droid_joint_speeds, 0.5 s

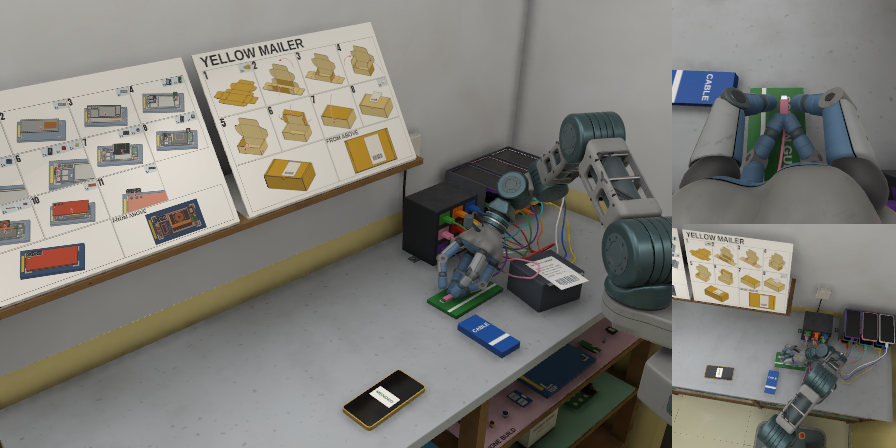R joints 80 44 57 88 -58 45 52, 101 -546 30, 71 -2 -71, -51 -70 -50, 17, tips 0 -26 157, 26 0 157, 0 10 156, -9 0 157. Torso joints 578. Base. Camera 1098 218 854, -57 -67 -47, -76 66 -1

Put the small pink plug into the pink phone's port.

[-0.01, 0.00, -0.07, 0.03, -0.03, 0.02, 0.05, 0.99, 0.000, 0.000, 0.000, 0.000, 0.000, 0.000, 0.000, 0.000, 0.000, 0.002, 0.000, -0.002, 0.000, 0.000, 0.000, 0.000]
